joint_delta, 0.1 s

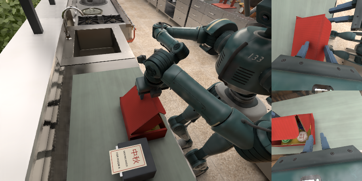R joints 81 43 -82 132 -138 90 80, 461 -114 126, 70 5 -71, 10 -99 2, 24. L joints 89 19 -71 77 -80 94 -31, 505 16 178, -9 -34 -94, -100 1 9, 52. Torso joints 343. Base. Camera 681 386 588, -22 -69 -69, -96 27 4

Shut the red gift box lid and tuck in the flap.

R493618521512534371379500 L485546487618428432535496 B500500500
